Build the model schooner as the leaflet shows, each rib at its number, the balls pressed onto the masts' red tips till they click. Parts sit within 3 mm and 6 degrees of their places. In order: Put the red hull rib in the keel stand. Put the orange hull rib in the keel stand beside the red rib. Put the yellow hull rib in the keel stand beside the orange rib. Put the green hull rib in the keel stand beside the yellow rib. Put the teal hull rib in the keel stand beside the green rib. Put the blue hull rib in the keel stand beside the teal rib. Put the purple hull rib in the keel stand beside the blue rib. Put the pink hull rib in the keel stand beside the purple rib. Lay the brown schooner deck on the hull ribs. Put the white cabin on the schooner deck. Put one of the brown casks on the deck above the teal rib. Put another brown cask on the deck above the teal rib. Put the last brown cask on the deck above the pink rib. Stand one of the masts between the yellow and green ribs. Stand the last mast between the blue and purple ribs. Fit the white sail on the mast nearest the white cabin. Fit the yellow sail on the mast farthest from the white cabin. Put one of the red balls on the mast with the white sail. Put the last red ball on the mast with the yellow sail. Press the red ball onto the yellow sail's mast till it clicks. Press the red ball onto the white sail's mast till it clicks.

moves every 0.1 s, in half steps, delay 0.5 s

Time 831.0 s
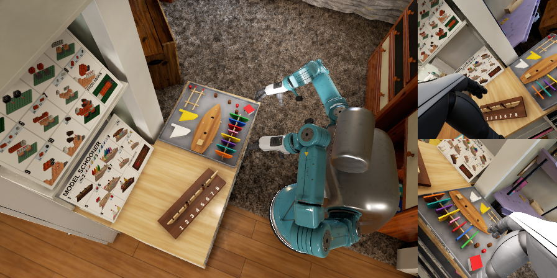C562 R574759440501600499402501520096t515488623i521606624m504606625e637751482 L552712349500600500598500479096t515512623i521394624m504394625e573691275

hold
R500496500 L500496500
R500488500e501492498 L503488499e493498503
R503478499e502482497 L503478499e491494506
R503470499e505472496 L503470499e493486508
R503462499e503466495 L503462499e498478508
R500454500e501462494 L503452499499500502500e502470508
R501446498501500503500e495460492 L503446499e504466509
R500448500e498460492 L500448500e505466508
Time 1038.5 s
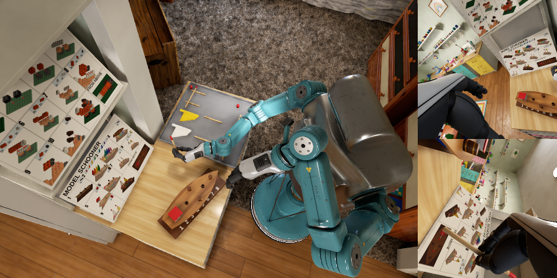C562 R463774378416532545447473420004t515534625i521551626m504555625e563769432 L530674313500600500596500526096t515512623i521394624m504394625e578667264

R524486410525480513500
R527486402520482510500
R523488420513488506500
R511494460505494503500
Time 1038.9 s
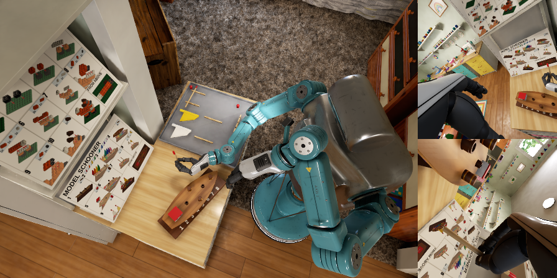C562 R467770362407514534464485408004t515534625i521551626m504555625e561768429 L530674313500600500596500526096t515512623i521394624m504394625e578667264

hold
hold
hold
R512500458
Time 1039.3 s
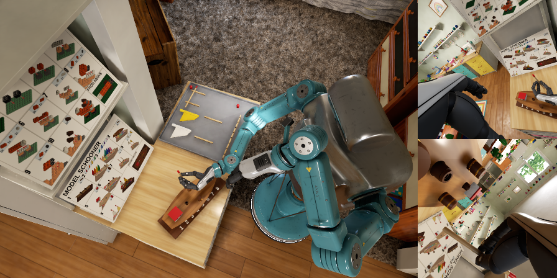C562 R473767342402502522478498402004t515534625i521551626m504555625e557768421 L530674313500600500596500526096t515512623i521394624m504394625e578667264

R521502419502500501500e498500431
R521512415
R514522443
R508518472
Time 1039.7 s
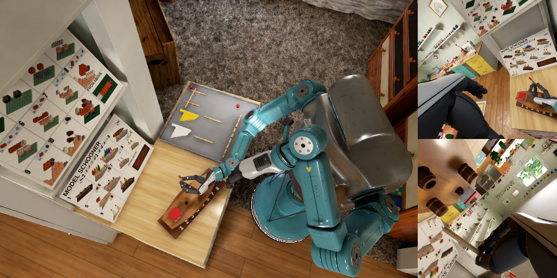C562 R473767340402500520480499402004t515534625i521551626m504555625e557768418 L530674313500600500597500526096t515512623i521394624m504394625e578667264

hold
R501502498
hold
hold
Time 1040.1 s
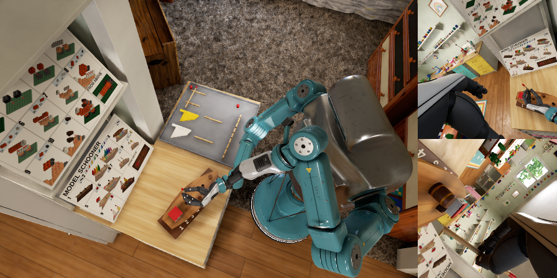C562 R476768327402500521479500402004t515534625i521551626m504555625e557768407 L530674313500600500596500526096t515512623i521394624m504394625e578667264

R497502501495500501500
R496506500489500503500
R497508498488500504500
R498510496488500504500
R498510496488500504500
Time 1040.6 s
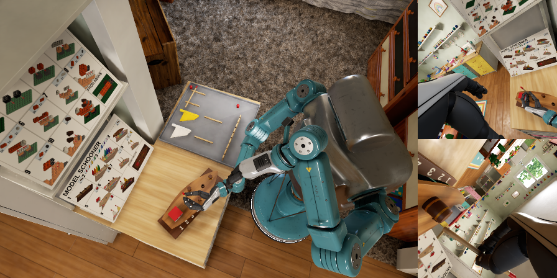C562 R478770323402500520480500402004t515534625i521551626m504555625e558768403 L530674313500600500596500526096t515512623i521394624m504394625e578667264

R497508498488500504500
R497506498
R498502499
hold
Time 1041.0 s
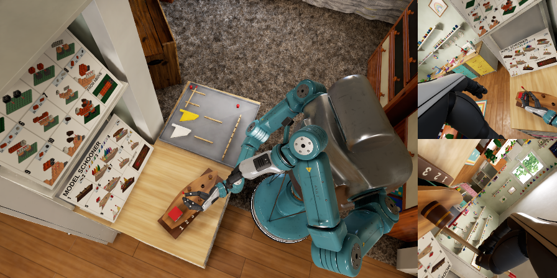C562 R477771323402499521480492402004t515534625i521551626m504555625e559768403 L530674313500600500596500526096t515512623i521394624m504394625e578667264

hold
hold
R502502501
R502504501503500499500
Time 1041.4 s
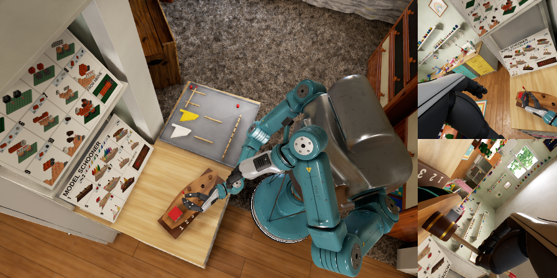C562 R476773323402498521480485403004t515534625i521551626m504555625e560769401 L530674313500600500596500526096t515512623i521394624m504394625e578667264

hold
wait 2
R499500502
R499502502
R499506502
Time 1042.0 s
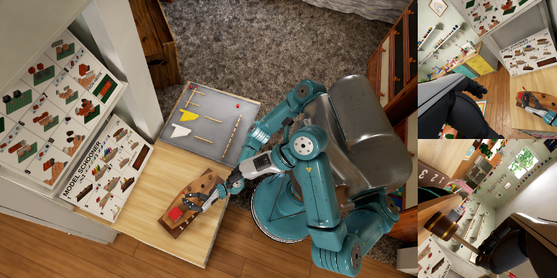C562 R476773323402498521480487403004t515534625i521551626m504555625e560769401 L530674313500600500596500526096t515512623i521394624m504394625e578667264

R500508500
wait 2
R500502500
hold
R500500500
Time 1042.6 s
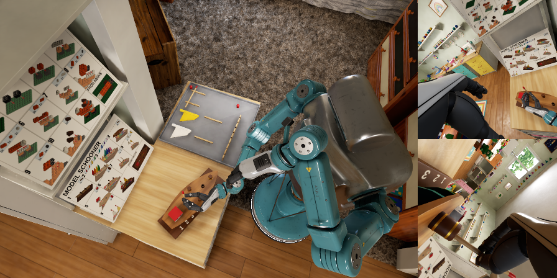C562 R476774323402498521480487403004t515534625i521551626m504555625e560769402 L530674313500600500596500526096t515512623i521394624m504394625e578667264

R500500500497498501500
R502504501496498502500
R502512501498500503500
R500522500
R501528498
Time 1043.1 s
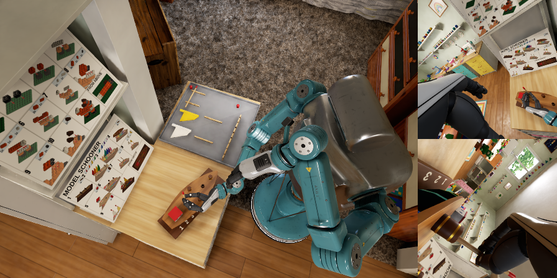C562 R476774323402498521480487403004t515534625i521551626m504555625e560769401 L530674313500600500596500526096t515512623i521394624m504394625e578667264

R500532500
R500532500
R498528499
R499520497
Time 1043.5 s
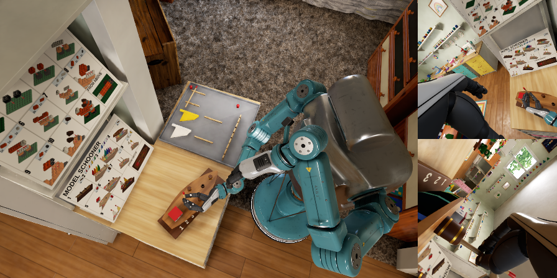C562 R477775323402497520480485403004t515534625i521551626m504555625e560769402 L530674313500600500596500526096t515512623i521394624m504394625e578667264

hold
hold
hold
Rt502506499i500499500m500499500
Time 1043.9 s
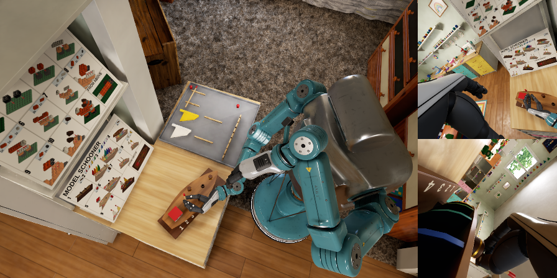C562 R477782323402497520480485403004t515534625i521551626m504555625e561769400 L530674313500600500596500526096t515512623i521394624m504394625e578667264

Rt500501500i500501500m500499500
Rt500499500m500501500
Rt500499500i500502501m500502500
Rt501498500i500503501m500503500
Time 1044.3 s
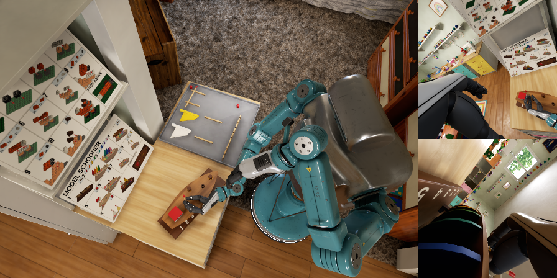C562 R477784323402497520480485403004t514534625i521551626m504555625e561769399 L530674313500600500596500526096t515512623i521394624m504394625e578667264

Rt501498500i500507502m500504500
Rt501494499i500513500m500506500
Rt501497499i500510499
Rt501500500i500508499
Rt500503500i500503499
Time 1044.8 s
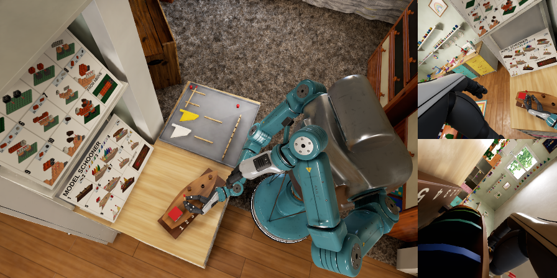C562 R477784323402497520480485403007t513531625i521550626m504556625e561769399 L530674313500600500596500526096t515512623i521394624m504394625e578667264

Rt500503500
hold
R513500498
R532500494
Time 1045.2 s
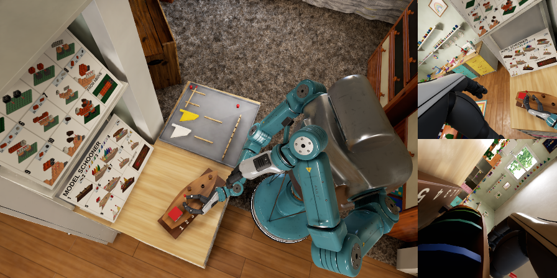C562 R477784323402497520480485403020t515527624i521562626m504562625e561769399 L530674313500600500596500526096t515512623i521394624m504394625e578667264

R550492502
R560476520498500499500
R559470550497504498500
R550478579493506496500
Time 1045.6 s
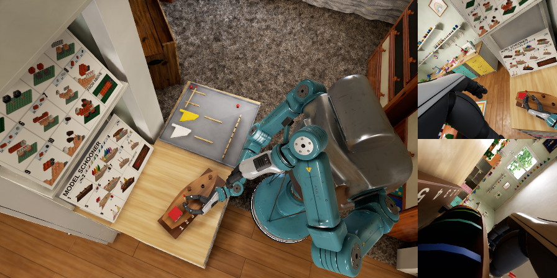C562 R477784323402497520480485403018t515530624i521563625m504563626e561769399 L530674313500600500596500526096t515512623i521394624m504394625e578667264

R540488597488510493500
R529496602480516490500
R523500601477520488500e539506563
R521502597474522484500e537504555
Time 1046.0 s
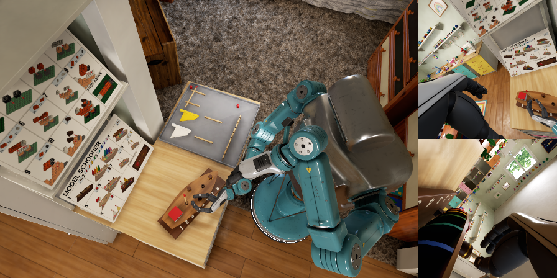C562 R487781325402498520480484403018t515530624i521563625m504563626e566773404 L530674313500600500596500526096t515512623i521394624m504394625e578667264

R517504595474522484500e538502549
R516506594474524484500e537502546
R516504594474524484500
R514504593473522483500
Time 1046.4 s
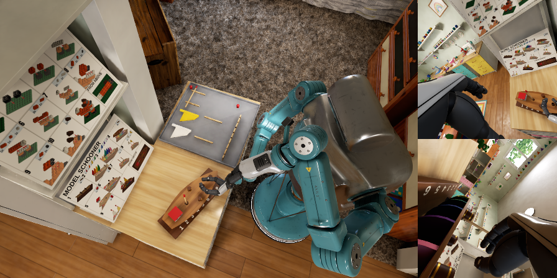C562 R495779343404505527473478406018t515530624i521563625m504563626e575777420 L530674313500600500597500526096t515512623i521394624m504394625e578667264

R511504593473522483500
R508506594473522483500
R506506595474522484500
R503506595474522484500e519480549
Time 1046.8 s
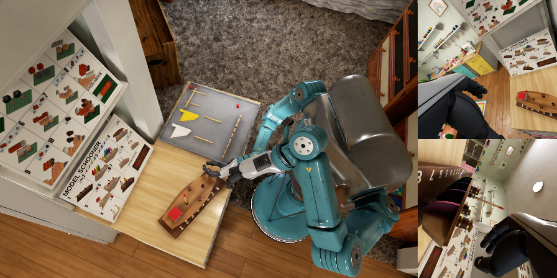C562 R499781364411522539456466417018t515530624i521563625m504563626e582778431 L530674313500600500596500526096t515512623i521394624m504394625e578667264

R497506597475524483500e515476549
R490504597475522483500e511474547
R487504595473522483500e510472546
R484506596473522483500e505470545
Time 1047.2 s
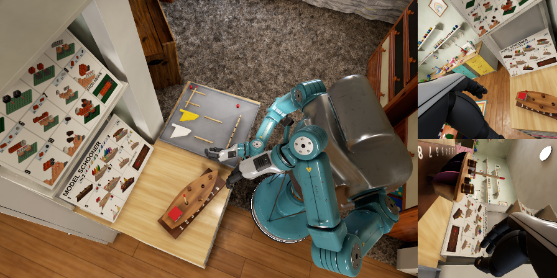C562 R502783386423544546437457436018t515530624i521563625m504563626e590776442 L530674313500600500597500526096t515512623i521394624m504394625e578667264

R480506595474522484500e499468544
R475506595475522483500
R471506595475522483500
R466506594474522484500
